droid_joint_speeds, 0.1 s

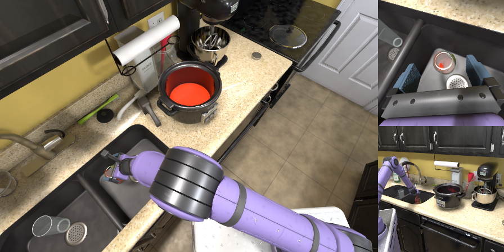R joints -69 55 -9 98 147 30 27, 557 633 918, 17 77 -62, 98 -21 -1, 94. Camera 321 307 1708, 48 -2 -88, -5 -100 0

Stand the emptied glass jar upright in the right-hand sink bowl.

[0.06, -0.34, 0.05, 0.22, -0.16, -0.11, 0.08, 0.00]
